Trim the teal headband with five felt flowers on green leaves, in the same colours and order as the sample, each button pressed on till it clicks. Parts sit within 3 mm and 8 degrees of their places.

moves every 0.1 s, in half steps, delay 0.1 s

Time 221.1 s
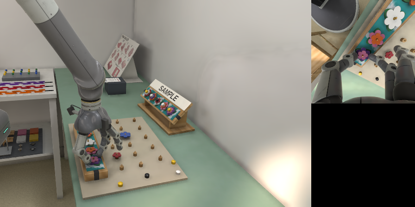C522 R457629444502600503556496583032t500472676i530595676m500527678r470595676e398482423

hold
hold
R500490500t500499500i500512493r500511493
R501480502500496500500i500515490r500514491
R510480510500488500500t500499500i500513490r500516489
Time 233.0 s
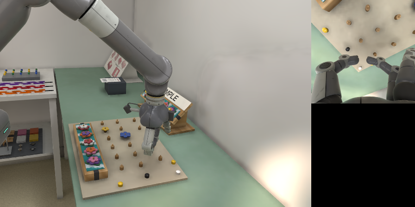C522 R507625453501600503526497597018t500477657i530620661m500519659r470625657e428500427

R541506486500516500500i500503497
R540508487500514500500i500503497
R540506487499514498500i500506495
R540506487500514497500i500507494
R538508488502514499500
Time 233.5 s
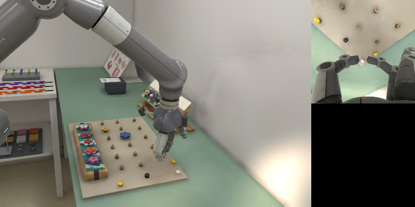C522 R518627449501600503539497592019t500478657i530618663m500520660r470625657e435507428

R535508487500512500500
R530510491499512498500
R523510494499510498500
R518510495500508500500
R520512493500508500500
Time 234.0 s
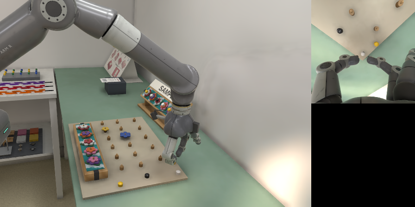C522 R527629447501600503550497587019t500478657i530624657m500520660r470625657e440513428

R515514494
R506514498502502499500
R500510500
hold
R500500500
